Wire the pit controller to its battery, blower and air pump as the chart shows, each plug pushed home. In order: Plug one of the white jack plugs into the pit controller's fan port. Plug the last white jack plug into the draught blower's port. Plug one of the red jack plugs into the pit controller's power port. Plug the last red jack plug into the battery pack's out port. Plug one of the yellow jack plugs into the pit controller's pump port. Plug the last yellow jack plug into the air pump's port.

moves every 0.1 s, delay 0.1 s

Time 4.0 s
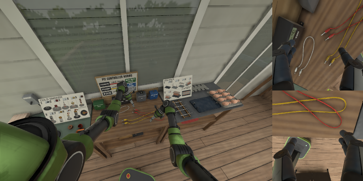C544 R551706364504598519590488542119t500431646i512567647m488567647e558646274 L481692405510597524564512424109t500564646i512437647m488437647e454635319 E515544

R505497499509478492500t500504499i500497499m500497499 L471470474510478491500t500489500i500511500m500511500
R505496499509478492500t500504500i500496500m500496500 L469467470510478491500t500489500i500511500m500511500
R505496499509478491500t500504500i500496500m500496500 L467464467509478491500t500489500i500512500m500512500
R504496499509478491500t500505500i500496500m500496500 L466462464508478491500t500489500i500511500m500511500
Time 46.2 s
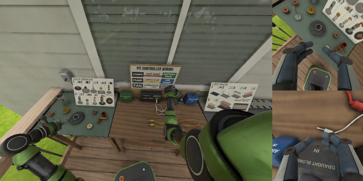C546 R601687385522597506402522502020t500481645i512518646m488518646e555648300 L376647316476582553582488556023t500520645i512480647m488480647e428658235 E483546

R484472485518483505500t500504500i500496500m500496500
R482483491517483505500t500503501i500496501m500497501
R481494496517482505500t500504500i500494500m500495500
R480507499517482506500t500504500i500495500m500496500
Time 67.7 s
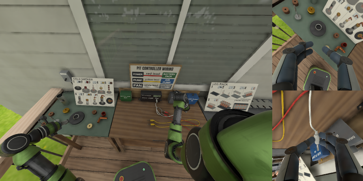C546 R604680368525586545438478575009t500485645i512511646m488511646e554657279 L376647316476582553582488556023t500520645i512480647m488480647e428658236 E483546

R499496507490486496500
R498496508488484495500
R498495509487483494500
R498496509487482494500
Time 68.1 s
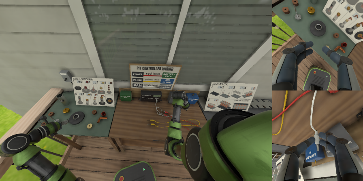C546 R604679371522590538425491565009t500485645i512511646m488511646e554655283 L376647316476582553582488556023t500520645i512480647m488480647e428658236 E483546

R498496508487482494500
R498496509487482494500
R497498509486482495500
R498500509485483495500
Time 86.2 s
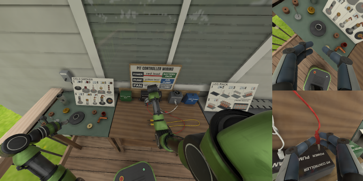C546 R528684382463593507408464486008t500487644i512512645m488513646e542652294 L376647316476582553582488556023t500520645i512480647m488480647e428658236 E483546

R493518517492512508500
R497513513494509506500
R499509509496506505500
R500505505
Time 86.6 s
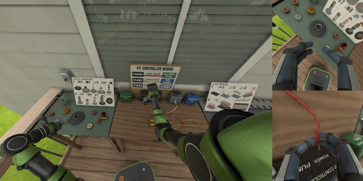C546 R524690388454589503411454504008t500487644i512512645m488513646e542648302 L376647316476582553582488556023t500520645i512480647m488480647e428658235 E483546

R500502502499502501500
hold
hold
hold
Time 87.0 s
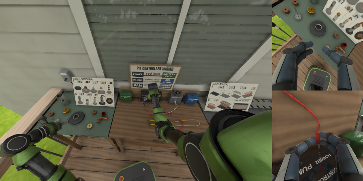C546 R524692390452588503412452508008t500487644i512512645m488513646e543646304 L376647316476582553582488556023t500520645i512480647m488480647e428658236 E483546

R500499503t500509497m500491497
R501499507499500500500t500510496
R501499510i500492497
R501499511m500491496
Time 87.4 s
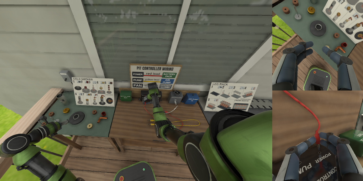C546 R524692392452588502412452508008t500487644i512512645m488512646e543646305 L376647316476582553582488556023t500520645i512480647m488480647e428658236 E483546

R501499510
R501499509
R501499509
R501499509
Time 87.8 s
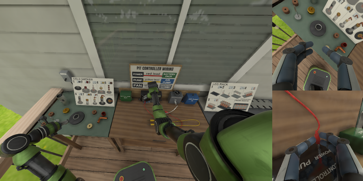C546 R524692395452588502412452508008t500487644i512512645m488512646e542643310 L376647316476582553582488556023t500520645i512480647m488480647e428658236 E483546

R501499506
hold
hold
hold
Rt500505498i500496499m500495498
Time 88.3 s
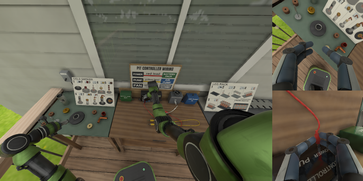C546 R524692397452588502412452508008t500487644i512512645m488512645e542642312 L376647316476582553582488556023t500520645i512480647m488480647e428658236 E483546

Rt500500499i500499500m500499500
Rt500498500i500501500m500501500
R501499501t500497500i500503500m500503500
Rt500497501i500504500m500504500
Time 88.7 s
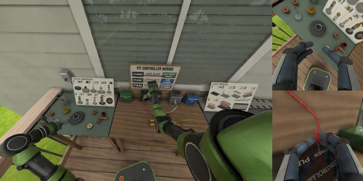C546 R524692397452588502412452508011t500485644i512513646m488514646e542642312 L376647316476582553582488556023t500520645i512480647m488480647e428658236 E483546

Rt500498500m500503500
Rt500498500i500503500m500503500
Rt500497501i500503501
R499500496t500497501m500502500
R498501491t500497501i500502500
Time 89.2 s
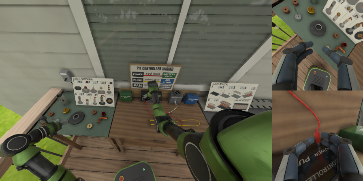C546 R524692397452588502412452508019t500482644i512518646m488518646e542642311 L376647316476582553582488556023t500520645i512480647m488480647e428658235 E483546

R497502489t500503501i500495500m500497501
Ri500495500
hold
Rt500505500i500495500m500495500
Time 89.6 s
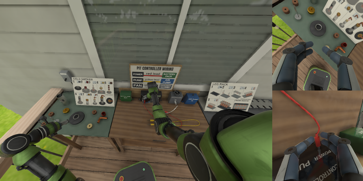C546 R524692395452588502412452508015t500483646i512515647m488516647e542643309 L376647316476582553582488556023t500520645i512480647m488480647e428658236 E483546

Rt500505500i500495500m500495500
Rt500506500i500495500m500495500
Rt500500499i500495500m500500499
Ri500494499m500500499
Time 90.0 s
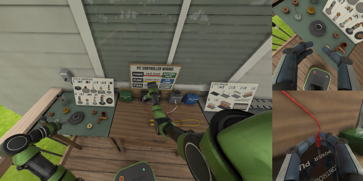C546 R523692395452588502412452508009t500486647i512511647m488514648e542643309 L376647316476582553582488556023t500520645i512480647m488480647e428658235 E483546

Rt500504499i500498499m500497499
Rt500515495i500491496m500489497
Rt500525489i500484492m500481493
Rt500527485i500480489m500479490
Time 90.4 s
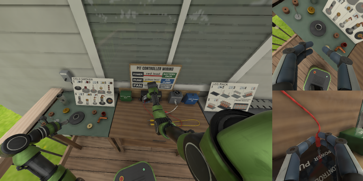C546 R523692395452588502412452508007t500487646i512510647m488513647e542643309 L376647316476582553582488556023t500520645i512480647m488480647e428658236 E483546

Rm500478490
hold
R501499501t500526485i500479489
R501499505m500477489
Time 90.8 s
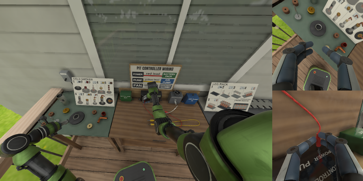C546 R523692395452588502412452508006t500489645i512510647m488513647e542643309 L376647316476582553582488556023t500520645i512480647m488480647e428658236 E483546

R501499509i500478489
R501499512t500527484i500477488m500475488
R501499511
hold
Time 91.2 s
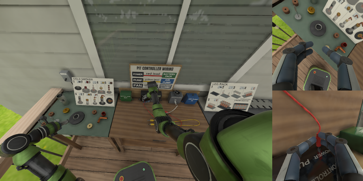C546 R524692397452588501412452508005t500489645i512510647m488513647e542642312 L376647316476581553582488556023t500520645i512480647m488480647e428658236 E483546

hold
hold
hold
R500499508
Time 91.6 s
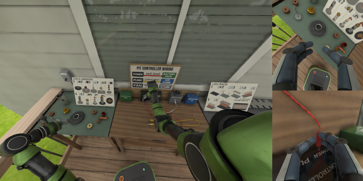C546 R524692398452588501412452508005t500489645i512510647m488513647e542641313 L376647316476581553582488556023t500520645i512480647m488480647e428658236 E483546

R500499510
R501499513
R501499513
R500499512
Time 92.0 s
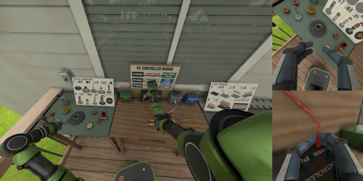C546 R524692400452588501412452508005t500489645i512510647m488513647e542639316 L376647317476581553582488556023t500520645i512480647m488480647e428658237 E483546

hold
hold
L501500502
hold
hold
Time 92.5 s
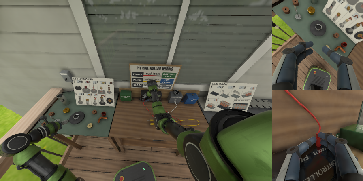C546 R524692401452588501412452508005t500489645i512510647m488513647e542639317 L376647317476581553582488556023t500520645i512480647m488480647e428658237 E483546

R500499503
R500499498m500476488
R500499497t500519490i500485492m500483492
R500499498t500503497i500499497m500496497
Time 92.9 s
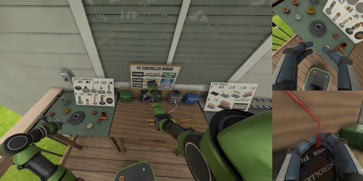C546 R524692400452588502412452508005t500489645i512510647m488513647e542640314 L376647317476582553582488556023t500520645i512480647m488480647e428658236 E483546

Rt500492501i500509500m500505500
Rt500490501i500510501m500507500
Rt500490501i500511501m500507500
R500499499t500494501i500505501m500506500
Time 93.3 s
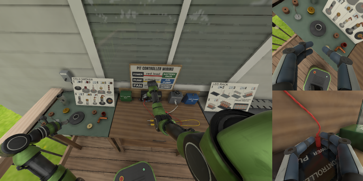C546 R524692399452588502412452508022t500480645i512519647m488519647e542641313 L376647316476582553582488556023t500520645i512480647m488480647e428658236 E483546

Rt500499500m500502500
hold
Ri500499500m500499500
hold
Rm500499500
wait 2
R505491494t500502499i500497499m500498499
R509483489500501501500t500507498i500494498m500494498
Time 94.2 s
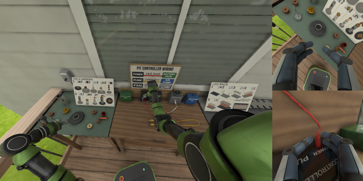C546 R524692399452588502412452508024t500479645i512520647m488520647e542641313 L376647316476582553582488556023t500520645i512480647m488480647e428658235 E483546

R511480486502504502500t500503499i500497499m500498499
R510483485503508504500t500509497i500493498m500493498
R508486486505513506500t500498501i500501501m500501501
R506489486506517508500t500502500i500498500m500498500
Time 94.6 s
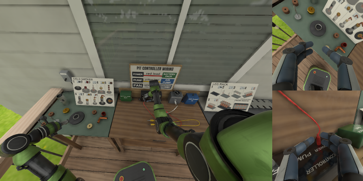C546 R527687396451587506414451510015t500484644i512516645m488516645e544643309 L376647316476582553582488556023t500520645i512480647m488480647e428658235 E483546

R506490486507520509500t500495502i500503501m500503501
R506490485508521510500t500502500i500498500m500499500
R506489485507522510500t500497501i500502501m500502501
R506489485507522510500t500502500i500498500m500499500
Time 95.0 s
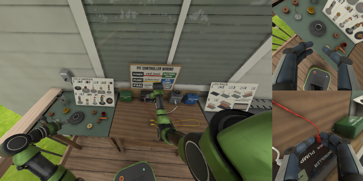C546 R529683391446580526424441525015t500484644i512515646m488516646e546651296 L376647316476582553582488556023t500520645i512480647m488480647e428658236 E483546

R505489485506523510500t500499501i500501501m500500501
R505490485505523510500t500502499i500498499m500499499
R505492485503523510500t500500501i500501501m500500501
R506493485502523510500t500499500i500499500
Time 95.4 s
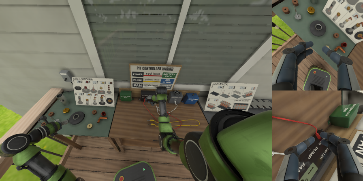C546 R530680387447572545439431539014t500484645i512515646m488516646e547655286 L376647316476582553582488556023t500520645i512480647m488480647e428658236 E483546

R506495485501523509500t500502500i500498500m500498500
R506496486500523509500t500501500i500499500m500499500
R506498487499523509500i500501500
R506499487498523509500t500499500i500501500
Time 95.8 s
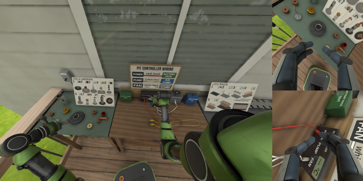C546 R532678384453567558456425550012t500485645i512514646m488515646e547657279 L376647316476582553582488556023t500520645i512480647m488480647e428658236 E483546

R507500488497523509500m500499500
R507500488497523510500m500499500
R508501489496523510500t500504499i500497499m500497499
R508502489495523510500t500501500i500499500m500499500
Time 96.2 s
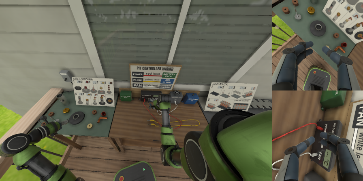C546 R534678380463564567479423561014t500484645i512515647m488515647e547658272 L376647316476582553582488556023t500520645i512480647m488480647e428658236 E483546

R508502490495523510500t500504499i500496499m500496499
R508502490494523510500t500500501i500500501m500500501
R509502490494522510500t500503499i500498499m500498499
R509501491494522510500t500499501i500501501m500501501
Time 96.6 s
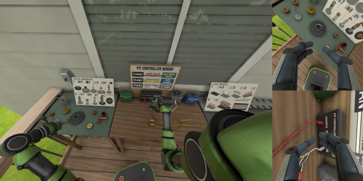C546 R537679377474564572505426567008t500487644i512512646m488512646e547659267 L376647316476582553582488556023t500520645i512480647m488480647e428658236 E483546

R510502491493522510500
R510502491493522511500
R511501492493521511500t500500501i500499500m500499500
R512501492493521512500t500501500
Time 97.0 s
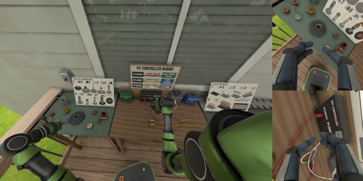C546 R540680374486568572534434568010t500486645i512513647m488513647e547659264 L376647316476582553582488556023t500520645i512480647m488480647e428658236 E483546

R512501493493521512500
R512501493493521512500t500501499i500499499
R512501493494521512500t500501500i500499500m500499500
R513501493494521512500
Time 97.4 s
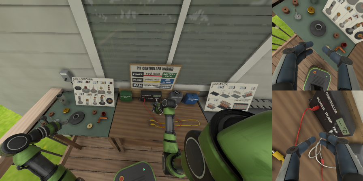C546 R544680372493571570555444562008t500487645i512512647m488512647e547659263 L376647316476582553582488556023t500520645i512480647m488480647e428658236 E483546

R513501493494521512500t500503499i500497499m500497499
R514500494494521512500t500499500i500499500m500499500
R513500494494521513500t500501500
R514500495494521513500t500499500
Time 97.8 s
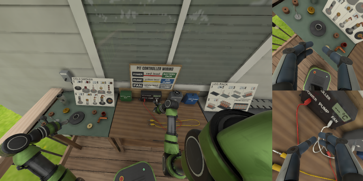C546 R549681370500576565577459548005t500488645i512510646m488510646e547659262 L376647316476582553582488556023t500520645i512480647m488480647e428658236 E483546

R514500495494521513500t500503499i500498499m500497499
R514500495495521513500t500501500i500499500m500499500
R514500495495521513500t500503499i500497499m500497499
R515500494495521513500t500501501i500498501m500498501
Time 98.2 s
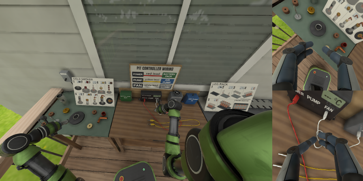C546 R553681368503580560591472532003t500490645i512510646m488509646e548659261 L376647316476582553582488556023t500520645i512480647m488480647e428658236 E483546

R515500495495521513500t500503501i500496501m500496501
R515500495495521513500t500503501i500496500m500496500
R515500495495521513500i500498499m500499499
R515500495495521513500t500507497i500494497m500493497
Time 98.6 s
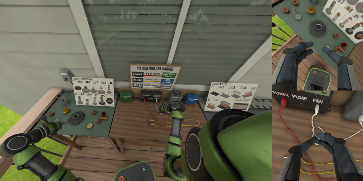C546 R558681367504584554599490507000t500493646i512506647m488506647e547659260 L376647316476582553582488556023t500520645i512480647m488480647e428658236 E483546

R515500496495521513500t500515492i500488494m500487494
R516500496495521513500t500522486i500481491m500481491
R516501496495521513500t500524484i500480489m500480489
R516501496495521514500
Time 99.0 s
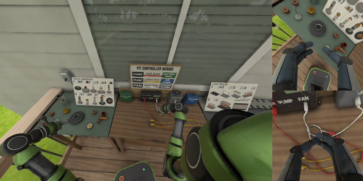C546 R563681365504588548599505484000t500498643i512501645m488501645e547659259 L376647316476582553582488556023t500520645i512480647m488480647e428658236 E483546

R516501496494520514500t500521486i500483490
R516501496494520514500
R516501496494520514500
R516501496494520514500
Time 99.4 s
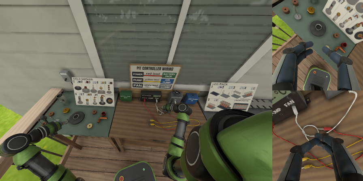C546 R568682364500591542590518461000t500499642i512501644m488500644e548659260 L376647316476582553582488556023t500520645i512480647m488480647e428658236 E483546

R516501496494520514500t500520487
R516502496494520514500
R516503496494520514500
R516503496493520514500
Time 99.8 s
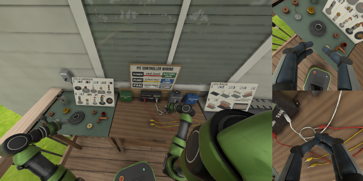C546 R573683363493593536575529440000t500499642i512501644m488500644e548659260 L376647316476582553582488556023t500520645i512480647m488480647e428658236 E483546

R516503496493519514500
R515503496493519514500
R515504496493519515500
R515504496493519515500
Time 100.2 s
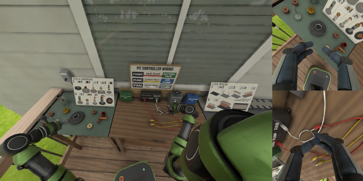C546 R578684361485594531554534423000t500499642i512501644m488500644e549659261 L376647316476582553582488556023t500520645i512480647m488480647e428658236 E483546

R515504496493519515500
R514505496493519514500
R513506497493519514500
R512507497493519515500
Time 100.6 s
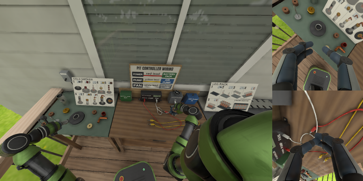C546 R582685360476593528533535412000t500499642i512501644m488500644e550659262 L376647316476582553582488556023t500520645i512480647m488480647e428658236 E483546

R511508497493519515500
R511508497493519515500
R510509497493519515500
R508510498493519515500
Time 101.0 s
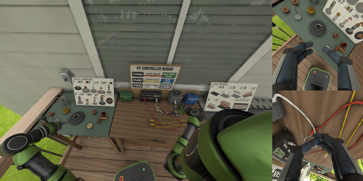C546 R585688360466590527507531405000t500499642i512501644m488500644e551659263 L376647316476582553582488556023t500520645i512480647m488480647e428658236 E483546

R507511498493518515500
R505511498494517513500
R503507498496511509500
R502504499498506505500
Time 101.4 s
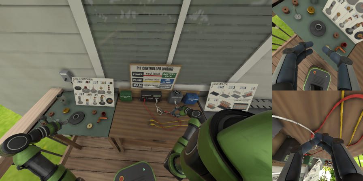C546 R587692359457586528483523404000t500499642i512501644m488500644e551659263 L376647316476582553582488556023t500520645i512480647m488480647e428658236 E483546

R501501499
hold
R500499499
hold
R500500499499502501500
R501503499498505504500
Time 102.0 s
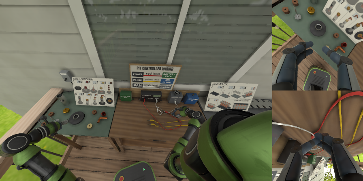C546 R588693359454584529477521405000t500499642i512501644m488500644e551659263 L376647316476582553582488556023t500520645i512480647m488480647e428658236 E483546

R501505499497507506500
R501506499497507506500
R501504499498506505500
hold
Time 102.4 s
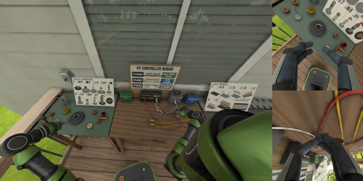C546 R588694359452582530470517406000t500499642i512501644m488500644e551659263 L376647316476582553582488556023t500520645i512480647m488480647e428658236 E483546

hold
R500500499
hold
hold
R500505498t500515491i500487493m500487493
